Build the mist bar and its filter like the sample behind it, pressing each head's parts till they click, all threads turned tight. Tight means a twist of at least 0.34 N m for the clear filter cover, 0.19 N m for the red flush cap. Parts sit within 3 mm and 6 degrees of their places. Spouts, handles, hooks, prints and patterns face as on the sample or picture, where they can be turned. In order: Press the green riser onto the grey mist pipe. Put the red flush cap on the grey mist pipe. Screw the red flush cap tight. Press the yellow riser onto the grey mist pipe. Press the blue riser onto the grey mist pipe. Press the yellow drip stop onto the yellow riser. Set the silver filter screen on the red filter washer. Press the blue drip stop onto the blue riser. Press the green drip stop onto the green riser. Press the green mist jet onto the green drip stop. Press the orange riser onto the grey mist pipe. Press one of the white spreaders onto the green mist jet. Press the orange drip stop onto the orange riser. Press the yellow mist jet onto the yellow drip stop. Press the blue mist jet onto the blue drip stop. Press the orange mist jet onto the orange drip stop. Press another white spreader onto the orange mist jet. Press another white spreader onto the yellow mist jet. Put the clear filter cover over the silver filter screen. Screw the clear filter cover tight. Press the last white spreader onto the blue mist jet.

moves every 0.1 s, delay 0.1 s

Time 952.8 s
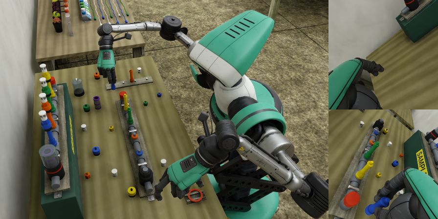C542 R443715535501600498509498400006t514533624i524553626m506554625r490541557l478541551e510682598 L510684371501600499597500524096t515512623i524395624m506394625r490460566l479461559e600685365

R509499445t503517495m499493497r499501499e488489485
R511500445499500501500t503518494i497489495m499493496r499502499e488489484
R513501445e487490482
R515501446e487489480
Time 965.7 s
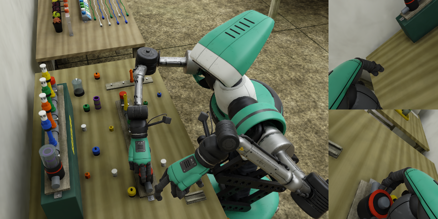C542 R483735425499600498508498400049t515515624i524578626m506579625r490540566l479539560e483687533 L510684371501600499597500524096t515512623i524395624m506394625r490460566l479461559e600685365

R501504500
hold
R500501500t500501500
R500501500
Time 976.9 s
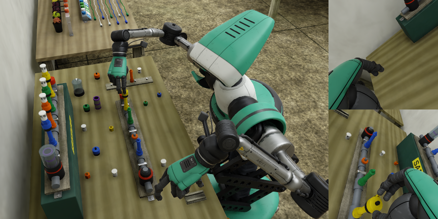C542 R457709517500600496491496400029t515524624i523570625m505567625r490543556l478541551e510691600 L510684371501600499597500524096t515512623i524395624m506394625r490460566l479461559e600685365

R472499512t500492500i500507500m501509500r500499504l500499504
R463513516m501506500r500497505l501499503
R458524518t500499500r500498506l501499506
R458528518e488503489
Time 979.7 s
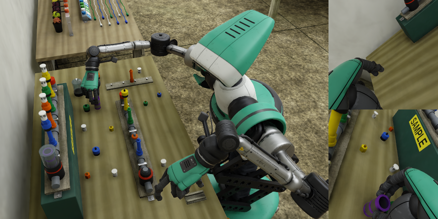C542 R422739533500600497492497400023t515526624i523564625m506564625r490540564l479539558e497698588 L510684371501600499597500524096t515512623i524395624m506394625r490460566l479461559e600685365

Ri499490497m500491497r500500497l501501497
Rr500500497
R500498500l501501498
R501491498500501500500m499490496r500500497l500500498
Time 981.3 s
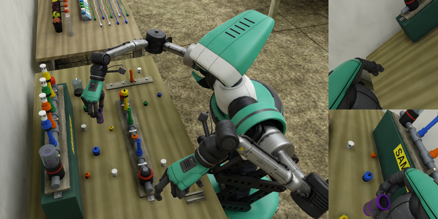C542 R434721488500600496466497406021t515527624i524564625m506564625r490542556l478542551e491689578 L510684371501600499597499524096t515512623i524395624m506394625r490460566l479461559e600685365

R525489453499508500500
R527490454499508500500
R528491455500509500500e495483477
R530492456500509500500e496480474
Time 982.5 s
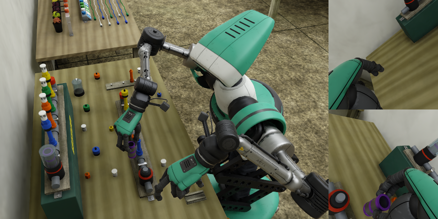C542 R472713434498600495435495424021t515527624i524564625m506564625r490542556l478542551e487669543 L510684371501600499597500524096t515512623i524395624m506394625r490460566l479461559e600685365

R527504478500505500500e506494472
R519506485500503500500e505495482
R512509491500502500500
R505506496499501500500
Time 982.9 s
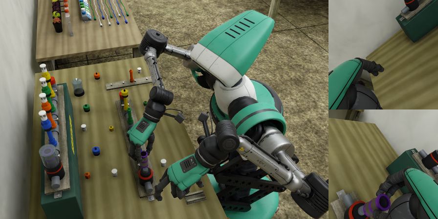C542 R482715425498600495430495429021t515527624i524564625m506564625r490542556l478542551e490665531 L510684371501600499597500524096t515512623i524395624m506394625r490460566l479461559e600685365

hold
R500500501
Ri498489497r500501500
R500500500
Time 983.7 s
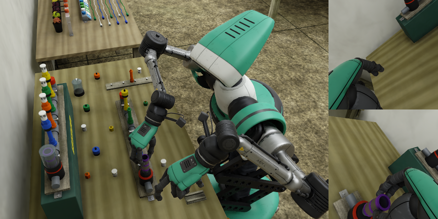C542 R482718425498600495429495429021t515527624i524564625m506563625r490543556l478542551e490666530 L510684371501600499597500524096t515512623i524395624m506394625r490460566l479461559e600685365

R500510500
R501510500
R501506500
hold
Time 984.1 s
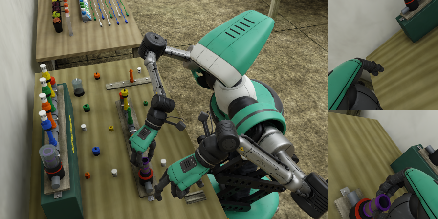C542 R482722425498600495429495429021t515527624i524564625m506563625r490543556l478542551e489668530 L510684371501600499597500524096t515512623i524395624m506394625r490460566l479461559e600685365

hold
Rt502514497i498492498m500493498
Rt501505499i499497499m500498499
R500499500t500499500i500501500m500501500
Rt500499500
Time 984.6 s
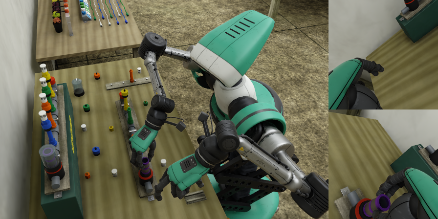C542 R482722425498600495429495429024t516526624i524565626m506564625r490543556l478542551e489668530 L510684371501600499597500524096t515512623i524395624m506394625r490460566l479461559e600685365

Rt500498500i500502500m500502500
Rt500498500i500502500m500502500
R500498500t500495500i500507500m500507500r500499501l500499501
R500496500t500491500i500511500m500511500r500500503
R500489500t500494500i500509500r500499504l501498505
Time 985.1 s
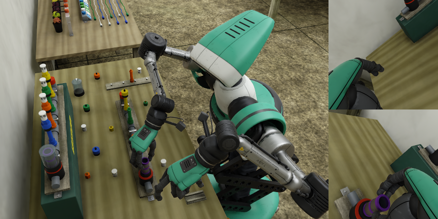C542 R482721425498600495429495429036t515521624i524572626m506571625r490542557l478541551e489668530 L510684371501600499597500524096t515512623i524395624m506394625r490460566l479461559e600685365

R499483502r500497505l501499503
R493479506r500498506l501499506
R484481511e501494512
R472490519501500500500r500501503l500499504
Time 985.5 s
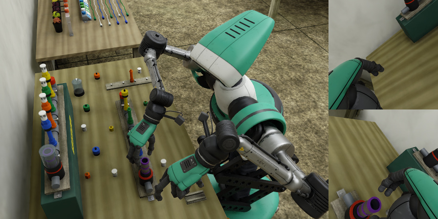C542 R479714427498600495429495429045t515517624i524577626m506577625r490540564l479540557e489666533 L510684371501600499597500524096t515512623i524395624m506394625r490460566l479461559e600685365

R463501525r500500502l500500502
R458509528
R457513529
R458516528e495512524
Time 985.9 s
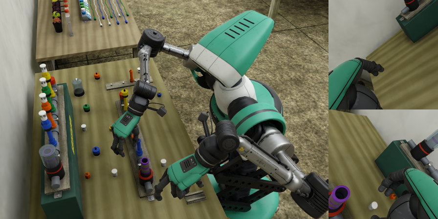C542 R465716437498600496430496429045t515517624i524577626m506577625r490540566l478539559e487669540 L510684371501600499597500524096t515512623i524395624m506394625r490460566l479461559e600685365

R459518528501501500500
R461519527
R461522527
R461523526
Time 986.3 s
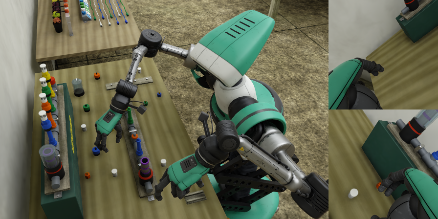C542 R446725450498600497429497430045t515517624i524577626m506577625r490540566l478539559e485677552 L510684371501600499597500524096t515512623i524395624m506394625r490460566l479461559e600685365

R464523524501500501500
R470521520e499510509
R476519516
R483514512
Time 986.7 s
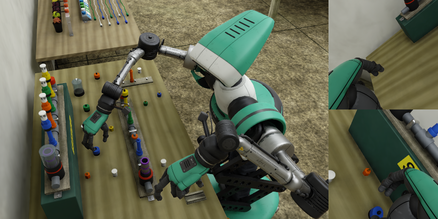C542 R434733458498600498429497429045t515517624i524577626m506577625r490540566l478539559e484681555 L510684371501600499597500524096t515512623i524395624m506394625r490460566l479461559e600685365

R489510508
R494505504
hold
hold
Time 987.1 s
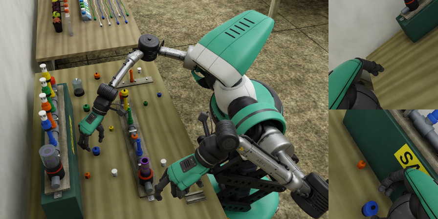C542 R430737461498600498429497429045t515517624i524577626m506577625r490540566l478539559e484684556 L510684371501600499597500524096t515512623i524395624m506394625r490460566l479461559e600685365

R501499500
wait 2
R500510500t500505500i500494500m500495500
R500520500
R501524500i500494500
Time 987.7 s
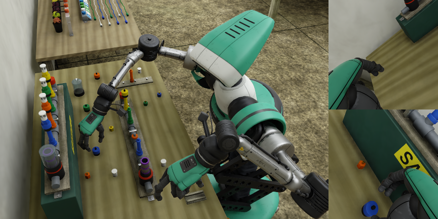C542 R430740461498600498429497429040t515519624i524574626m506575625r490540566l478539559e484686556 L510684371501600499597500524096t515512623i524395624m506394625r490460566l479461559e600685365

R500519500t500504500i500494500m500495500
R500511500i500494500m500495500
Rt500503500i500494500
Rt500503500i500494500m500495500
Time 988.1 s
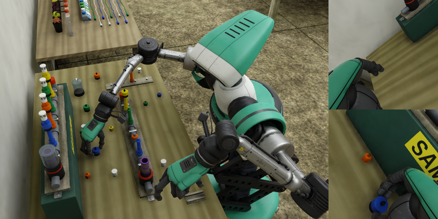C542 R430746461498600498429497429030t515523624i524568626m506569625r490540566l478539559e483688556 L510684371501600499597500524096t515512623i524395624m506394625r490460566l479461559e600685365

Rt500504500i500494500m501495500
Rt500499500i500499499
Rm500495500
Rt500506499i499495499m500498499
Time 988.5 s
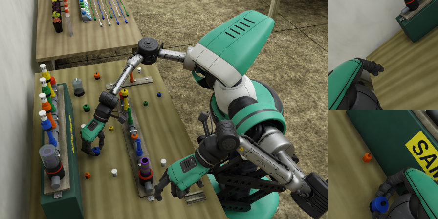C542 R430746461498600498429497429025t515524625i524563626m507564625r490540566l478539559e483688556 L510684371501600499597500524096t515512623i524395624m506394625r490460566l479461559e600685365

Rt501516497i499491498m499496498r500500498l501500498
Rt501519496i499490498m500496498r500500497
Rm500494498l501500497
Ri498490497m500493497r500500497
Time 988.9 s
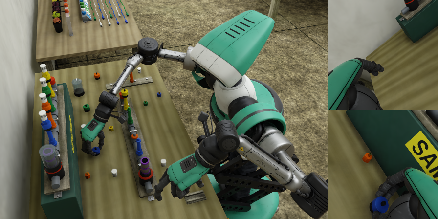C542 R430746461498600498429497429023t514525624i524562626m506563625r490540564l479539558e483688556 L510684371501600499597500524096t515512623i524395624m506394625r490460566l479461559e600685365

Rt503517496r500500497l501500498
R501499500t503517495i498489497l500500498
R502492500t503518495r500500497l500500498
R504483499l500500498
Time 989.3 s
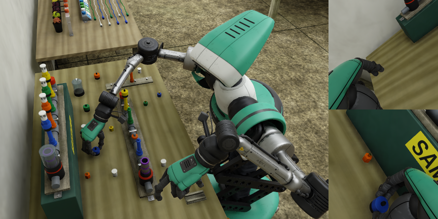C542 R430746461498600498429497429022t515525624i524562626m506563625r490540561l479540555e483688556 L510684371501600499597500524096t515512623i524395624m506394625r490460566l479461559e600685365

R509474498t503519495r500501497l500501498e503486502
R517470497i497488496m499493497l500501498e504482503
R526467495m499492497r500501498l500501498
R533467493t503520495r500501498
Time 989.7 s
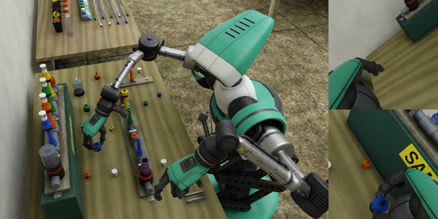C542 R434737460497600498429497430022t515525624i525562626m506563625r490541558l478540553e484683557 L510684371501600499597500524096t515512623i524395624m506394625r490460566l479461559e600685365

R536465491t503521494i498487495l500501499
R539467491t503523493i498486495m500492497r499501499
R540468491r499502499e507479499
R541470491e507479497
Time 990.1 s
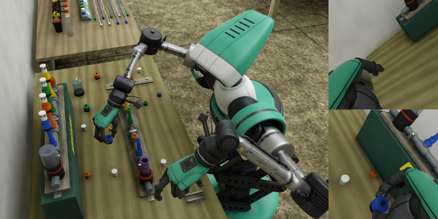C542 R449723457497600498429496430022t515525624i524562626m506563625r490541556l478541551e486676558 L510684371501600499597500524096t515512623i524395624m506394625r490460566l479461559e600685365

R541472490499499500500e507481497
R539477491
R535482492
R530488493500500499500
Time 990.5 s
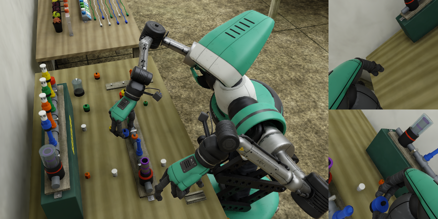C542 R467711452497600497429495429022t515526624i525562626m506563625r490543556l478542551e490667556 L510684371501600499597500524096t515512623i524395624m506394625r490460566l479461559e600685365

R522496495
R514503497
R507504499
hold
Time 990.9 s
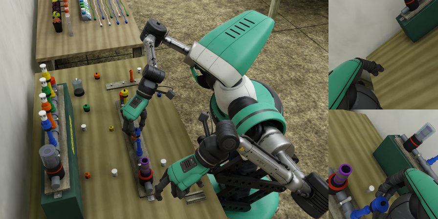C542 R475709450497600497429496429022t515526624i525562626m506563625r490543556l478542551e490666555 L510684371501600499597500524096t515512623i524395624m506394625r490460566l479461559e600685365

hold
hold
R500504500499500499500t504522493i497486495
R500508500498500498500
R500510500
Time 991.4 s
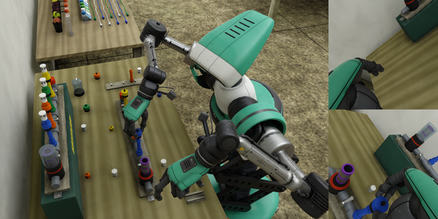C542 R475710450498600496429496429022t515526624i525562626m506563625r490543556l478542551e490666555 L510684371501600499597500524096t515512623i524395624m506394625r490460566l479461559e600685365

R500509500
R500508500e500500500
R500507500
R500504500
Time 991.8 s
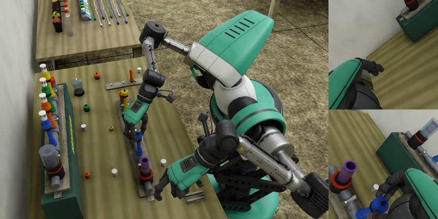C542 R475714450499600495429496429022t515526624i524562626m506563625r490543556l478542551e489668556 L510684371501600499597500524096t515512623i524395624m506394625r490460566l479461559e600685365

hold
hold
R500508500t504526492i497484494m500491496
R500513500t505528491i497482494m500490496
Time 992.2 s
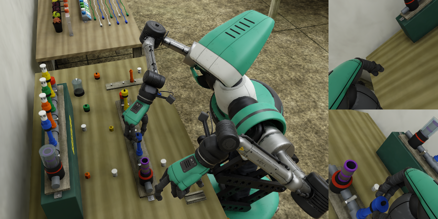C542 R475715450499600495429496429022t515526624i524562626m506563625r490543556l478542551e489668556 L510684371501600499597500524096t515512623i524395624m506394625r490460566l479461559e600685365

R500517501t505529490i497482493m500490496
R500520500t503529490i497485494m499488495
R500520500
hold
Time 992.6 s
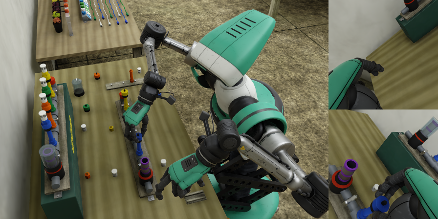C542 R476716450498600494429494430020t515526624i525560625m506562624r490543556l478542551e489668556 L510683371500600499597500524096t515512623i524395624m506394625r490460566l479461559e600685365

hold
R499510500
R499502500
R499498500
R500496500
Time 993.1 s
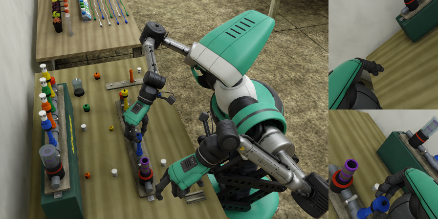C542 R476716450499600495429496429021t514526624i525561625m505562624r490543556l478542551e489669556 L510684371501600499597500524096t515512623i524395624m506394625r490460566l479461559e600686365

R500496500
R500496500
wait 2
R500498500t501515497i498492498m500494498
R500499500t499500500i500499500m500499500e502496500
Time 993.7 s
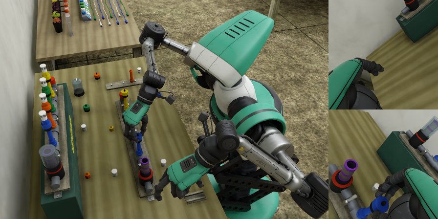C542 R476715450499600495429496429021t515526624i525561625m505563625r490543556l478542551e489668556 L510684371501600499597500524096t515512623i524395624m506394625r490460566l479461559e600685365

Rt500499500i500501500m500501500
R500497500t500499500i500502500m500502500
R500489501t500499499i500502499m500502499
R499481502t500498499i500503499m500503499
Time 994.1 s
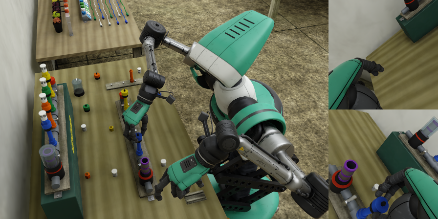C542 R475715450499600495429496429025t514523624i525563626m505564625r490543556l478542551e489667556 L510684371501600499597500524096t515512623i524395624m506394625r490460566l479461559e600685365

R494478508t501493500i500510500m500508500r500499504l501498502
R488481515t501492500i499513500m501511500l501497503
R477491527t501495501m501509501r500498507l501498505
R469501536t500499500e504511530
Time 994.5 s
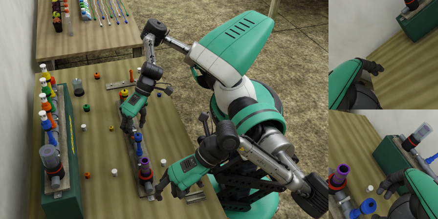C542 R473707453499600495429496429039t515518624i525571625m505571625r490542559l479540553e491666558 L510684371501600499597500524096t515512623i524395624m506394625r490460566l479461559e600685365

R465509541501500500500r500500504l500500503e506513534
R465510541i499500500m500501500r500500502
R465512541r500500502l500500502
R464513541
